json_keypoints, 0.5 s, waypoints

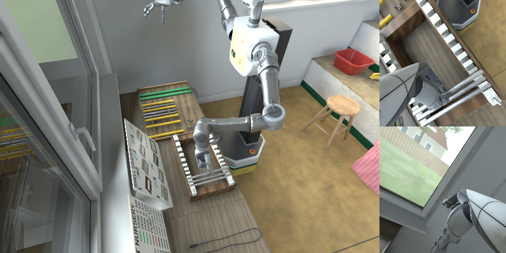R 589 -353 493, 43 0 -90, 89 -15 43, 104, tips 9 -10 133, 25 112 135, 7 113 135, -11 113 131. L 536 629 88, -2 74 -67, -3 67 74, 0, tips 17 -39 134, 18 -62 135, 7 -49 68, -11 -47 60. Base. Camera 810 1207 1101, -20 -66 -73, -96 28 0
{"right": {"points": [537.5, -352.7, 601.0, 534.2, -343.6, 466.4, 644.5, -362.0, 519.2], "thumb": [8.7, -10.1, 133.0], "index": [24.9, 112.3, 134.9], "middle": [6.5, 112.7, 135.3], "ring": [-11.4, 113.2, 131.3]}, "left": {"points": [538.1, 539.8, 168.2, 535.6, 635.6, 95.2, 536.1, 622.2, 80.3], "thumb": [16.8, -39.5, 133.7], "index": [17.9, -62.3, 135.3], "middle": [7.1, -48.6, 67.9], "ring": [-11.0, -47.0, 60.2]}, "base": [0.0, 0.0, 0.000]}

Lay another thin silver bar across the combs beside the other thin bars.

{"right": {"points": [537.3, -353.6, 600.9, 533.9, -344.3, 466.3, 644.3, -362.7, 519.0], "thumb": [8.8, -9.9, 133.1], "index": [24.9, 112.2, 134.9], "middle": [6.5, 112.7, 135.4], "ring": [-11.4, 113.0, 131.4]}, "left": {"points": [536.9, 539.6, 160.3, 536.8, 635.2, 87.0, 537.8, 621.8, 72.2], "thumb": [19.8, -50.5, 130.7], "index": [19.4, -51.2, 131.3], "middle": [7.0, -48.6, 67.7]}, "base": [0.1, 0.7, 0.000]}
